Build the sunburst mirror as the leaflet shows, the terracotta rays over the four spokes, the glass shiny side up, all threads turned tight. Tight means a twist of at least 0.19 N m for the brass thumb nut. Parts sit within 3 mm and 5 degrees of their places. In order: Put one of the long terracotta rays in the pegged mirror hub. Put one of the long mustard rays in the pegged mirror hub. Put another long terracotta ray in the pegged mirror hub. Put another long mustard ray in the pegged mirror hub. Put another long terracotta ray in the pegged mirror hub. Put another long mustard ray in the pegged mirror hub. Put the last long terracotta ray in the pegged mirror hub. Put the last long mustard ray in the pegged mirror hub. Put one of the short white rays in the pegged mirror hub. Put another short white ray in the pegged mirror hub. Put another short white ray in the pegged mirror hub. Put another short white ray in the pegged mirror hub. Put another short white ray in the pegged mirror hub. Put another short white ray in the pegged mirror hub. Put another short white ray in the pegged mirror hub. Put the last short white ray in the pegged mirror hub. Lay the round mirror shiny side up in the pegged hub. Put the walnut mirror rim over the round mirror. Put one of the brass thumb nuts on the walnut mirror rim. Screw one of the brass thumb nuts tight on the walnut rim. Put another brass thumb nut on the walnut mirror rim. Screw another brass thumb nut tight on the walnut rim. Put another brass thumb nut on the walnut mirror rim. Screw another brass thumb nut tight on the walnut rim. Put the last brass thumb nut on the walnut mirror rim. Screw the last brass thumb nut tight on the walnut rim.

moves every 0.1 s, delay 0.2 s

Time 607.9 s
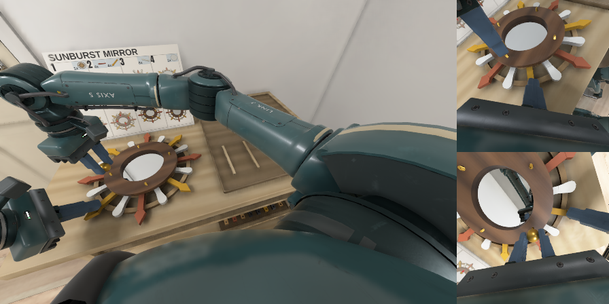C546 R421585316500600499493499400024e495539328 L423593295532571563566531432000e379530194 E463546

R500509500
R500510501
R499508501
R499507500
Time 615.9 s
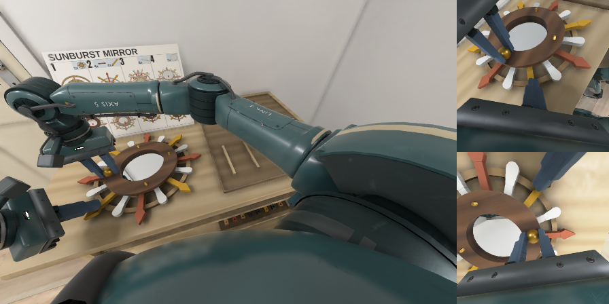C546 R421591316500600499407500464024e495541328 L423592295532571564566531432000e379530194 E463546

R500500501500558500500
R500501501500558499500
R500501501500558499500
R501501501500558500500
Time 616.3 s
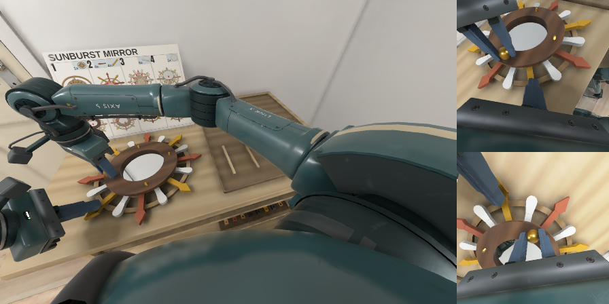C546 R421591316500600499413500549024e495543328 L423593295532570564566531432000e379530194 E463546

R501501501500557500500
R501501501499558499500
R501501501499558499500
R501501500500558499500
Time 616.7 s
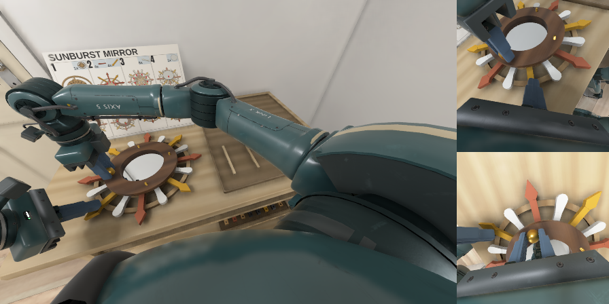C546 R421591316499600500482500598024e495544328 L423593295532570564567531432000e379530194 E463546

R501501500500558499500
R501501500499558499500e500506499
R501501500499557499500
R501501500500557499500
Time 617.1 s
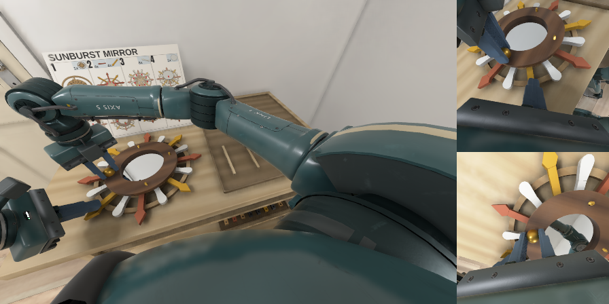C546 R421591316500600500565500576024e495544328 L423593295532570564567531432000e379530194 E463546

R501501500500558500500
R501501499500558500500
R500501499499558499500
R500501499499558499500
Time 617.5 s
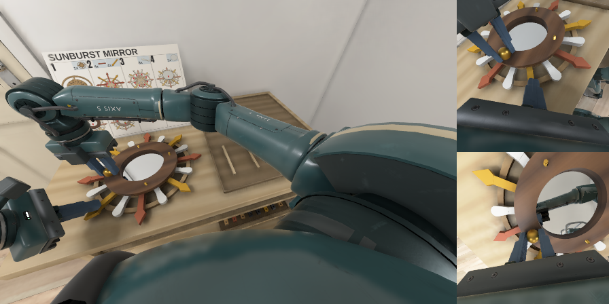C546 R421591317500600500600500499024e495546328 L423593295532570564567531432000e379530194 E463546

R500501500500556500500
R500501500500545500500e498507498
R500501500500532500500
R500501500499518500500
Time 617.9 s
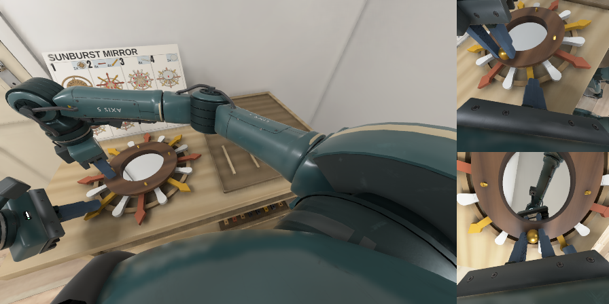C546 R421591316500600500566500425024e494548327 L423593295532571563567531432000e379530194 E463546

L500504500
hold
hold
R499501500500488500510 L500503500
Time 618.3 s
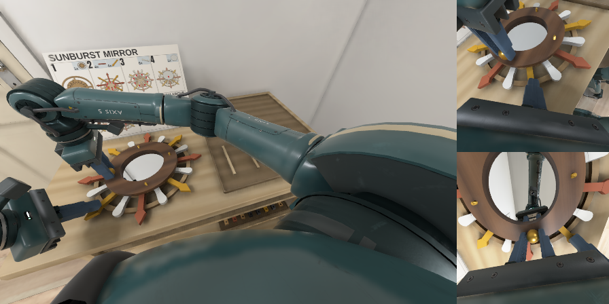C546 R421591316500600500548500412024e494550327 L423593295532570564566531432000e379530194 E463546

R499501500500473500508
R500500500500459500500
R500500501500449500500
R500500500500444500500
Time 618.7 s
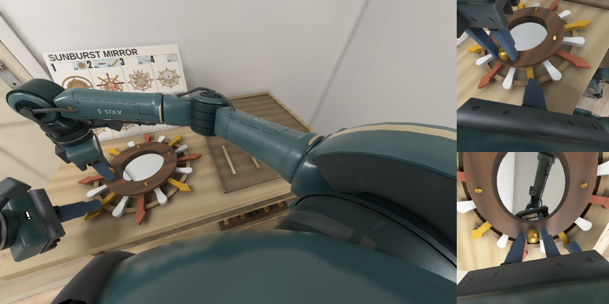C546 R421591316500600500570500428032e494549327 L423593295532570564567531432000e379530194 E463546

R500500500500442500500
R500500500500442500500
R500500500500442500500
R500500501500442500500
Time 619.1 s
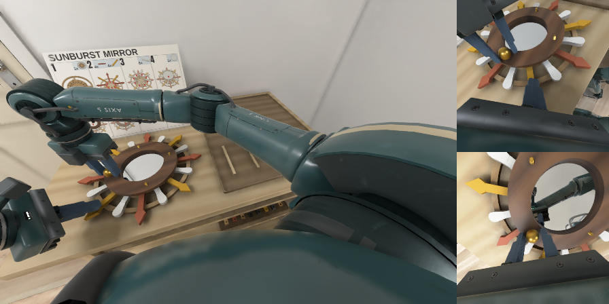C546 R421591316500600500600500505032e495547327 L423593295532571563567531432000e379530194 E463546

R500500500500442500500
R499500500500442501500
R499500500500442501500
R500500500500443500500
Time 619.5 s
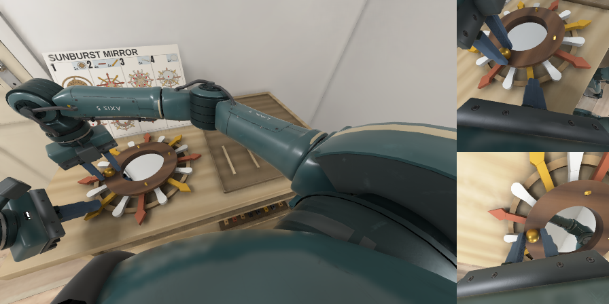C546 R421591316500600500560500580032e495545328 L423593295532571563567531432000e379530194 E463546

R500500500500443500500
R500501501500442500500
R500501501500442500500
R500500500500443501500
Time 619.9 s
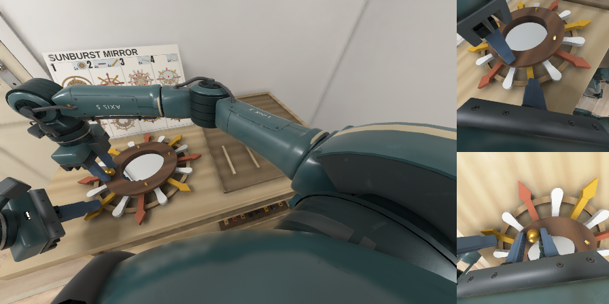C546 R421591316500600500477500597032e495544328 L423593295532571563567531432000e379530194 E463546

R500500500500443501500
R500500500500442500500
R499500500500442500500
R499500500500442500500
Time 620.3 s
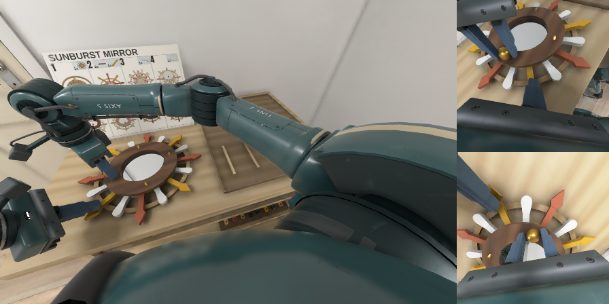C546 R421591316499600499410500545032e495543328 L423593295532571563567531432000e379530194 E463546

R500500500500442500500
R500500500500442500500
R500501501500443500500
R500501501500443500500
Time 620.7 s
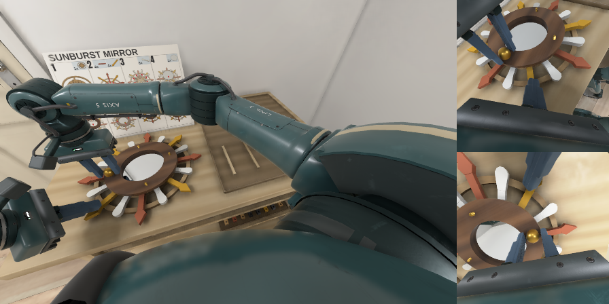C546 R421591316500600499409500459032e495542328 L423593295532571563567531432000e379530194 E463546

R500500500500444500486
R500500500500454501500
R500500500500469501500
R500500500500495500500e498503499
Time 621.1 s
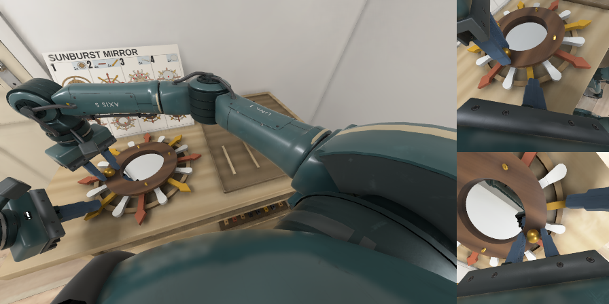C546 R421591316500600499469499405027e495541328 L423593295532571563567531432000e379530194 E463546

R500500500500519499500
R500500500500539500491
R500500500500552500500
R500500500500557500500
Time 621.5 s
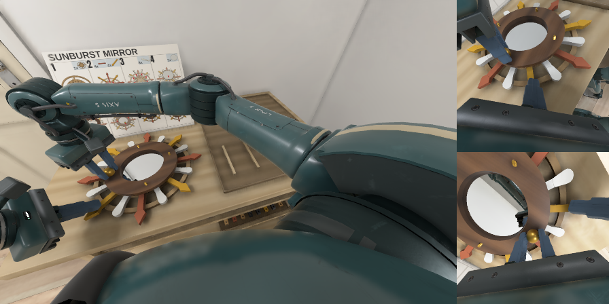C546 R421591316500600499465499406024e495542328 L423593295532571563567531432000e379530194 E463546

R500500500500558500500
R500500500500558499500
R500500501499558499500
R500500501500558500500
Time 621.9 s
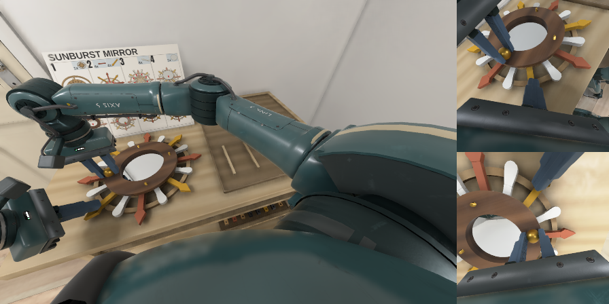C546 R421591316500600500406500465024e495542328 L423593295532571563567531432000e379530194 E463546

R500500501500558500500
R500500501500558500500e500504500
R500500501500558499500
R500500501500558499500
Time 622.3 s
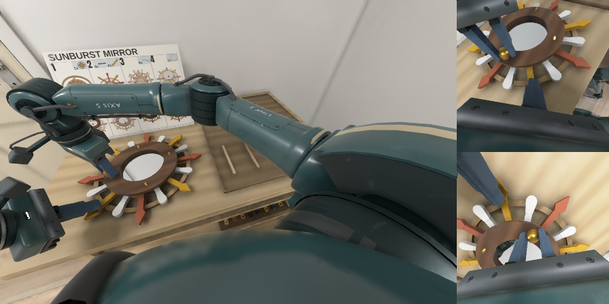C546 R421591316499600499413500550024e495542328 L423593295532570564567531432000e379530194 E463546

R500501501500558500500
R500501500500558500500
R500501500500557500500
R500501500499557500500e499507499
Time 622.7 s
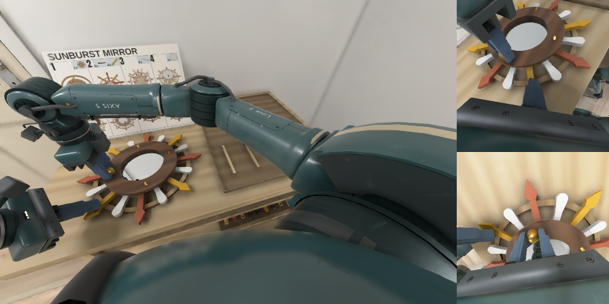C546 R421591316500600500483500599024e495543328 L423592295532570564567531432000e379530194 E463546

R501501500499558500500
R501501500499558500500
R500501500499558499500
R500501500499558499500 L500504500
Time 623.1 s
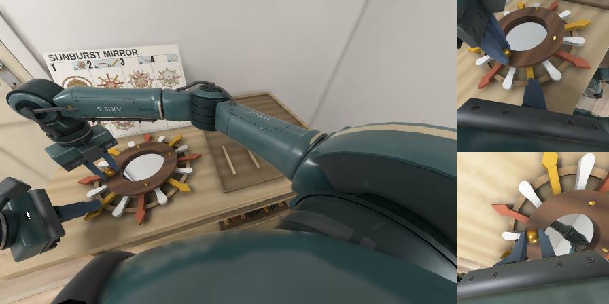C546 R421591316500600500565500576024e495546328 L423593295532570564567531432000e379530194 E463546

R500501500500558500500
R500501500500558500500 L500503500
R500501500500557500500
R500501500500557500500
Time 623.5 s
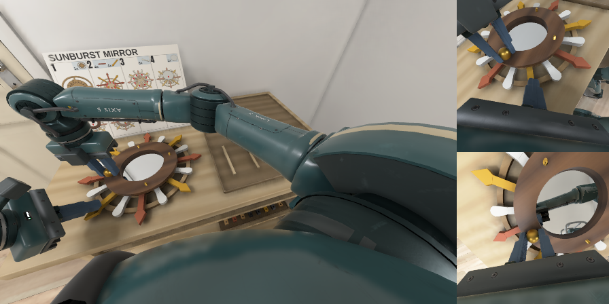C546 R421591316500600500600500499024e494547327 L423593295532570564567531432000e379530194 E463546

R500501500499556500500
R500501500499546500500
R500501500500533499500
R500501500500518499500
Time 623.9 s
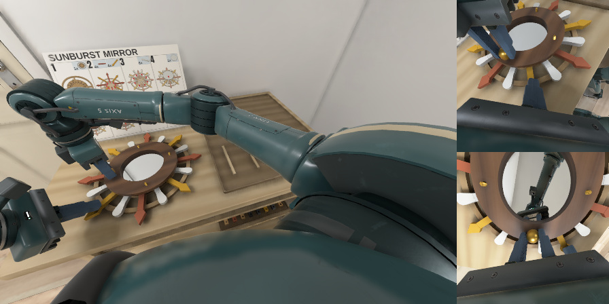C546 R421591316500600500566500425024e494548327 L423593295532571564567531432000e379530194 E463546

hold
hold
R500501500499488500510
R500501500499473500508
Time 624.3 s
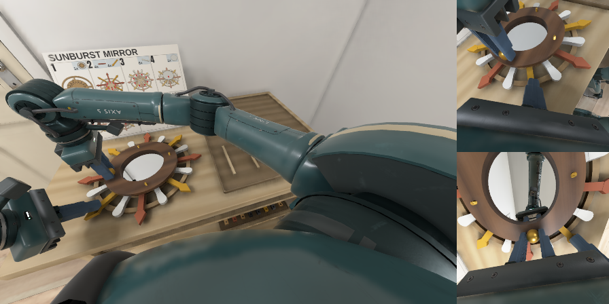C546 R421591316500600500547500412024e494548327 L423593295532571564567531432000e379530194 E463546

R500500501500459500500
R500499501500448500500
R500500500500443500500
R499500500500443501500
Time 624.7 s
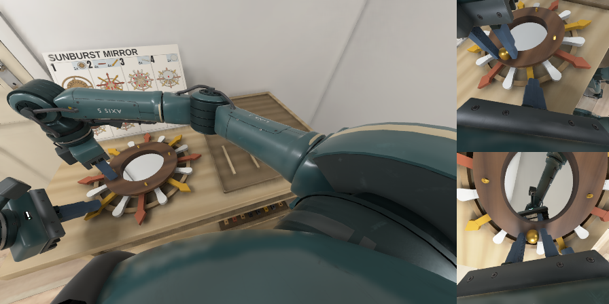C546 R421592316501600500582499443032e494548327 L423593295532571564567531432000e379530194 E463546

R499500500500443501500
R500500500500442500500
R500500500500442500500e500500500
R500500501500442500500
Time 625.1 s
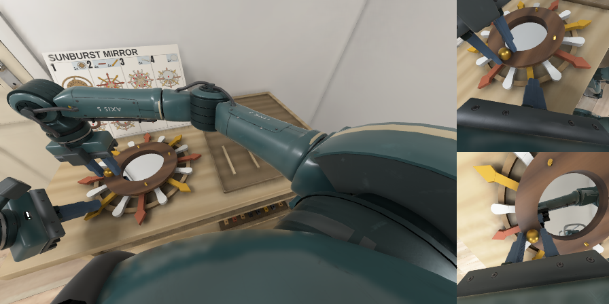C546 R421592316500600500596500527032e495546328 L423593295532571563567531432000e379530194 E463546

R500501500500442500500
R499500500500442501500
R500500500500442501500
R500500500500443500500
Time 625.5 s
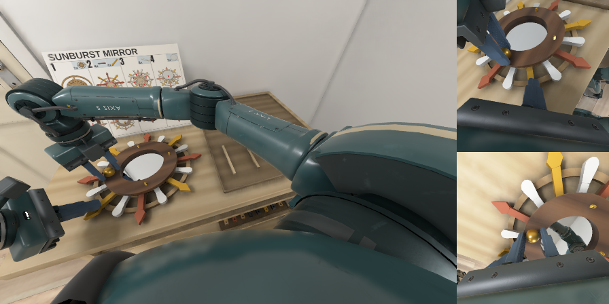C546 R421591316500600500541500591032e495545328 L423592295532571563567531432000e379530194 E463546

R500500500500443500500
R500500500500442500500
R500500501500442500500
R499501501500442501500
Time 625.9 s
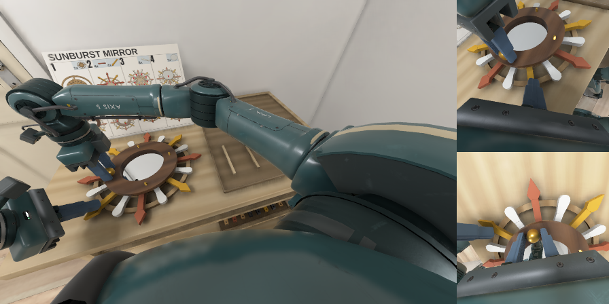C546 R421591316500600500456500590032e495544328 L423592295532571564567531432000e379530194 E463546

R499501500500442501500
R500500500500443500500
R500500500500443500500
R500500500500442500500
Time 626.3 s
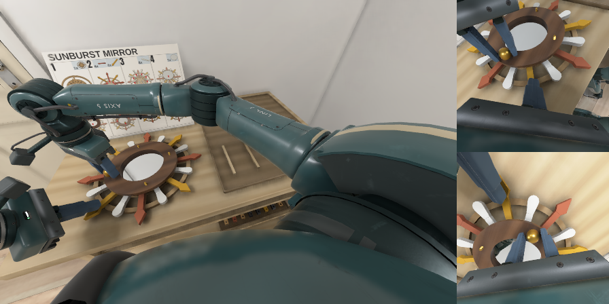C546 R421591316499600499403500524032e495543328 L423592295532571563567531432000e379530194 E463546

R500500500500442500500
R500500500500442500500
R500500501500442500500
R500500501500444500486
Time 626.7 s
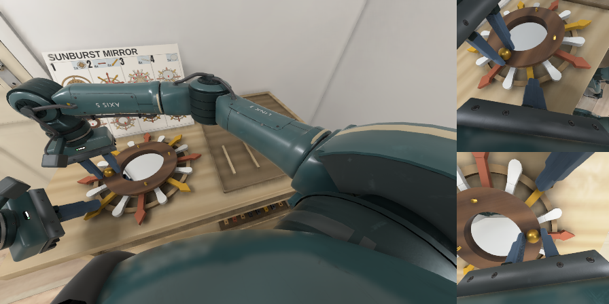C546 R421591316500600499420499440032e495542328 L423592295532571563567531432000e379530194 E463546

R500501500500455500500
R500501500500469500500
R500501500500494500500
R500501500500519500500
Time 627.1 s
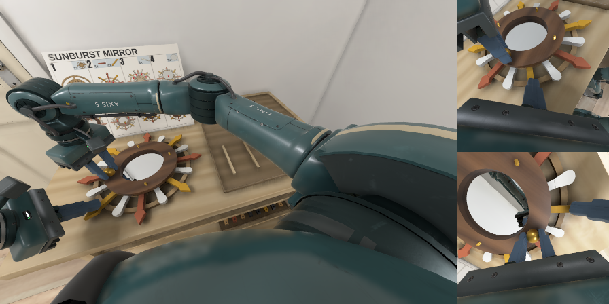C546 R421591316500600499481499402024e495541328 L423592295532570564567531432000e379530194 E463546

R500501500500540500500
R500501500500552500490
R500501500500557500500e500505500
R500501500500558500500
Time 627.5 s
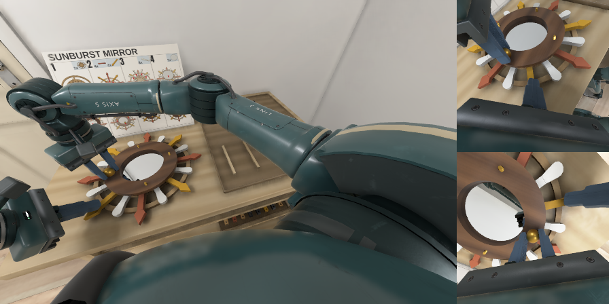C546 R421591316500600499447499415024e495541328 L423592295532571563567531432000e379530194 E463546

R500501500500558499500
R500501500500558499500
R500501500500558500500
R500501500500558500500
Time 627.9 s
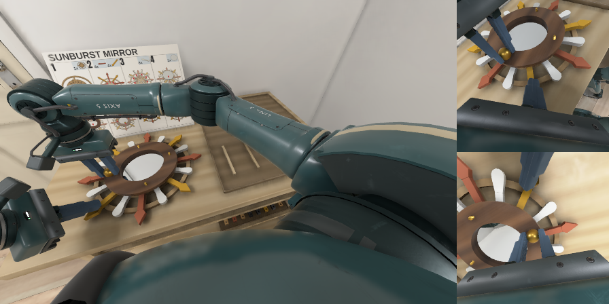C546 R421591316500600499401500486024e495543328 L423593295532571564567531432000e379530194 E463546

R500501500499557500500
R500501500499557500500
R500501500499558499500
R500501500499558499500
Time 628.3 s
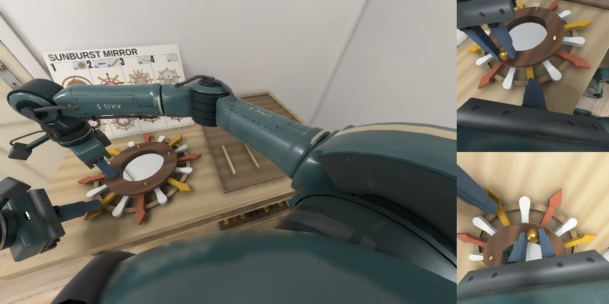C546 R421591316499600500426500567024e495543328 L423593295532570564567531432000e379530194 E463546

R500501500500558499500e499507498
R500501500500558500500
R500501500499558500500
R500501500499558500500
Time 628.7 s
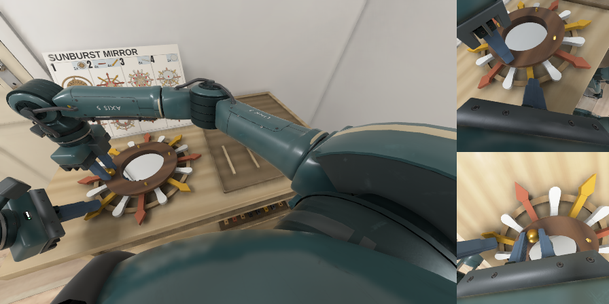C546 R421591316500600500504500600024e495544328 L423593295532571563567531432000e379530194 E463546

R500501500499558500500
R500501500499558500500
R500501500499557500500 L500504500
R500501500499557500500
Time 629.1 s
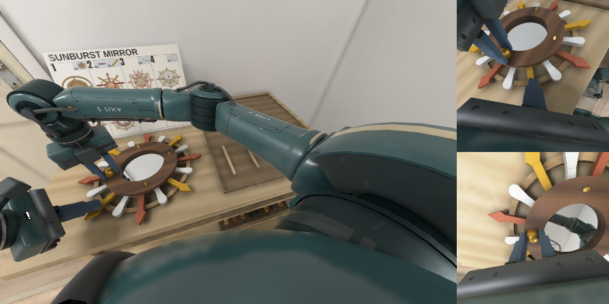C546 R421592316500600500580500560024e495546328 L423593295532570564567531432000e379530194 E463546

R500501500500558500500 L500503500
R500501500500558500500
R500501500499558500500
R500501500499556500500
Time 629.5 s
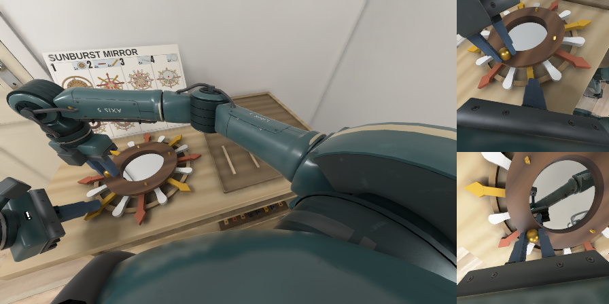C546 R421592316500600500597500478024e494547327 L423593295532571564567531432000e379530194 E463546

R500501500500546499500
R500501500500533499500
R500501500499517500500
R500501500499505500500
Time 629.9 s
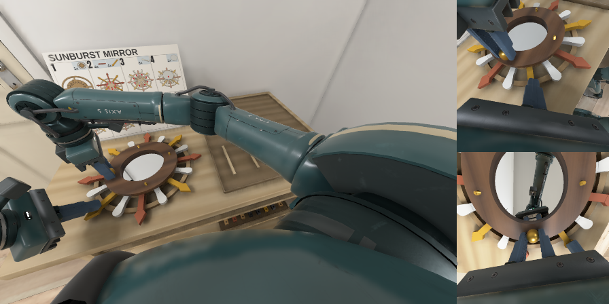C546 R421592316500600500556500417024e494548327 L423593295532571563567531432000e379530194 E463546

hold
hold
R500501500500488500510
R500501500500474500508
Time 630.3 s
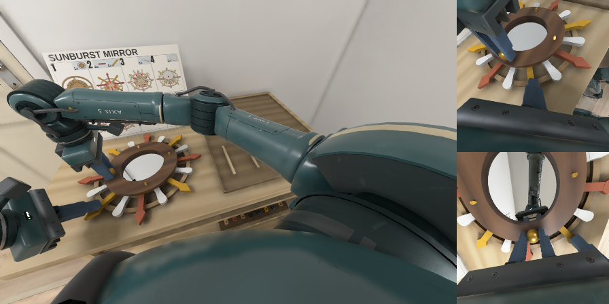C546 R421592316500600500548500412024e494548327 L423593295532571564567531432000e379530194 E463546

R500500501500459500500
R500500501500448500500
R500500500500443500500
R499500500500442500500
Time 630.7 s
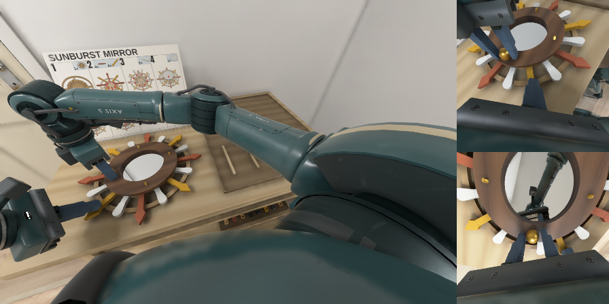C546 R421592316500600500583500444032e495548327 L423593295532571563567531432000e379530194 E463546

R500500500500442500500e500500500
R500500500500442500500
R500500500500442500500
R499500501500442500500
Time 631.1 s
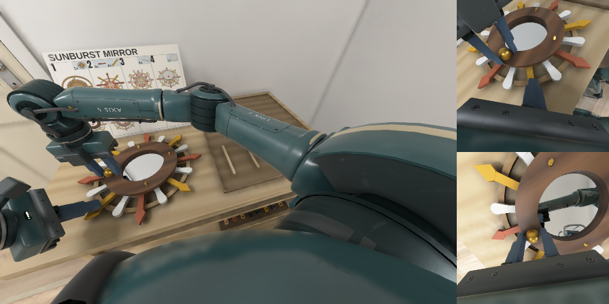C546 R421592316500600500596500528032e495546328 L423593295532571563567531432000e379530194 E463546

R499500500500441500500
R500500500500441501500
R500501500500442501500
R500501501500442500500
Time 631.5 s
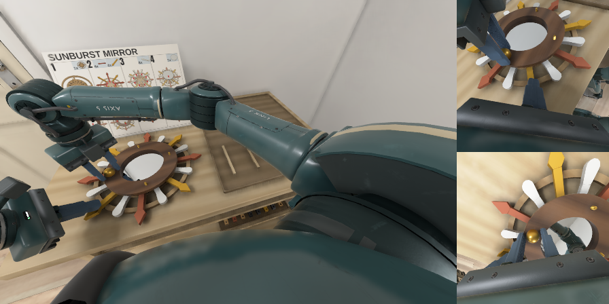C546 R421591316500600500539500592032e495545328 L423593295532571563567531432000e379530194 E463546

R500500500500442500500
R500500500500442500500
R500500500500442500500
R499500500500442500500
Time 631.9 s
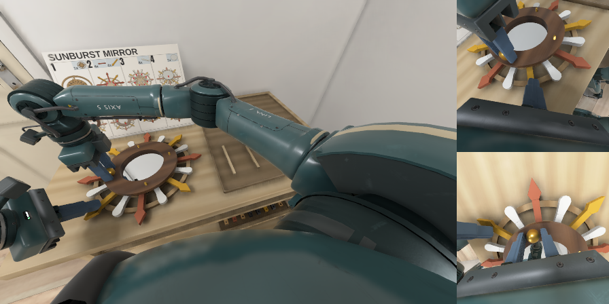C546 R421592316500600500454500589032e495544328 L423593295532571563567531432000e379530194 E463546

R499500500500442501500
R500500501500442500500
R501501501500442500500
R500501500500442500500
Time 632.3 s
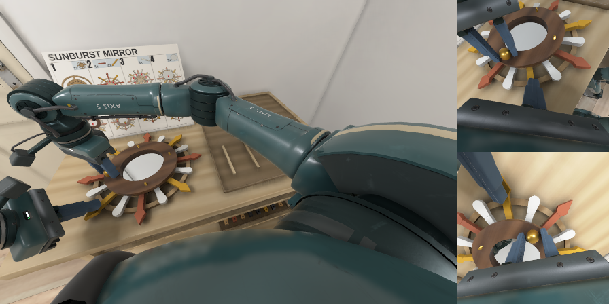C546 R421591316499600499402500521032e495543328 L423593295532571563567531432000e379530194 E463546

R500500500500442500500
R500500500500444500486
R500500500500454500500
R500500500500468500500
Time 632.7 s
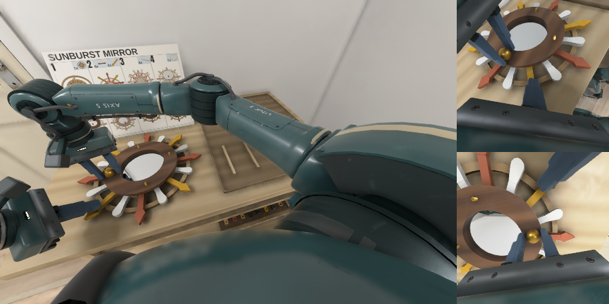C546 R421592316500600499421500438032e495542328 L423593295532571563567531432000e379530194 E463546

R500500501500491500500
R500500500500513500500
R500500500500530500492
R500500501500539500500
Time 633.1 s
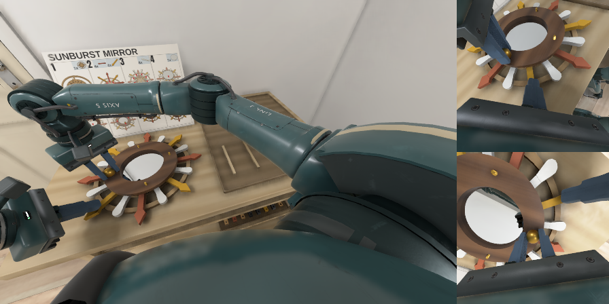C546 R421592316500600499445499416024e495541328 L423593295532571563566531432000e379530194 E463546

R500500501500542500500e500503500
R500500501500543500500
R500500501500543500500
R500500501500543500500
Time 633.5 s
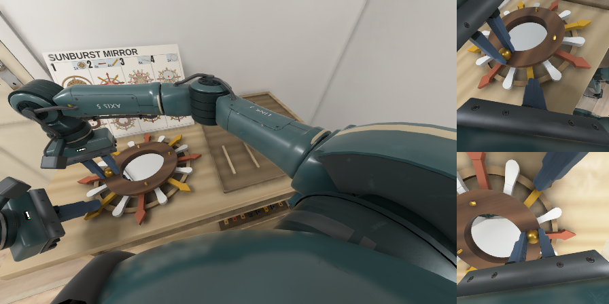C546 R421592316500600499408500460024e495542328 L423593295532570564566531432000e379530194 E463546

R500500501500543500500
R500500501500543500500
R500500501500543500500
R500500501499543500500
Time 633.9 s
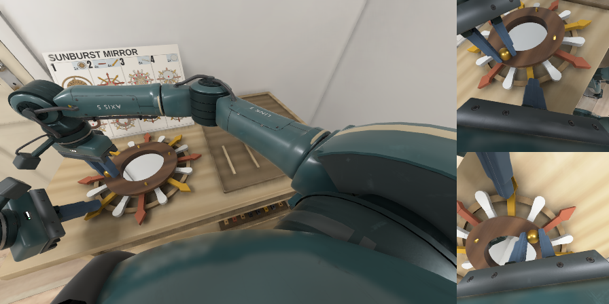C546 R421592316500600500403500524024e495543328 L423593295532570564566531432000e379530194 E463546

R500500501499543500500
R500500501500543499500e500503499
R501500501500543499500
R501500501500543499500
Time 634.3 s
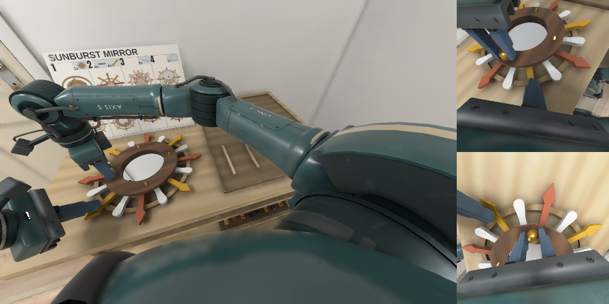C546 R421592316499600500438500578024e495543328 L423593295532571564567531432000e379530194 E463546

R501500501500543499500
R501500500500543500500
R501500500500543500500
R501500500499543499500
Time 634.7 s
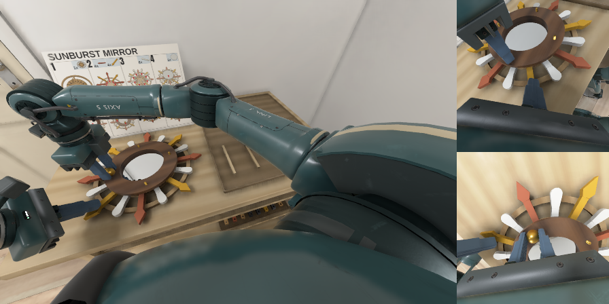C546 R421591316500600500498500600024e495544328 L423592295532570564567531432000e379530194 E463546

R501500500499543499500e500504499
R501500500500543500500
R501500500500543500500
R501500500499543500500 L500504500
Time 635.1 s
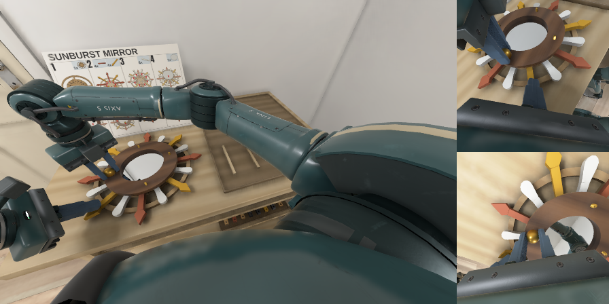C546 R421592316500600500559500580024e495545328 L423592295532570563566531432000e379530194 E463546

R500500500499543499500
R500499500499543499500 L500503500
R500499500500543500500
R500499500500543500500
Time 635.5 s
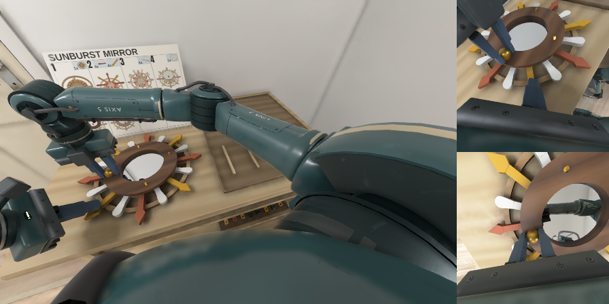C546 R421592317500600500596500528024e495546328 L423593295532570564566531432000e379530194 E463546

R500499500500544500500e500505499
R500500500500542500500
R500500500500534500500
R500500500500525500500
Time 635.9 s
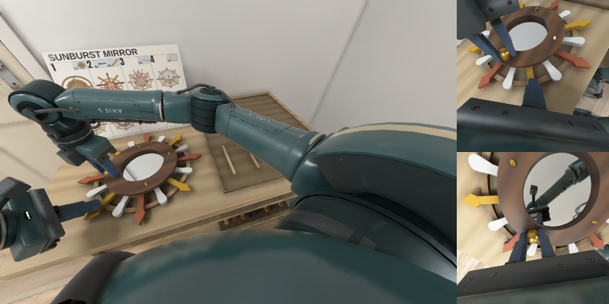C546 R421592316500600500593500464024e495547327 L423593295532571563566531432000e379530194 E463546

R500500500500514500500
hold
hold
R500500500500501500514
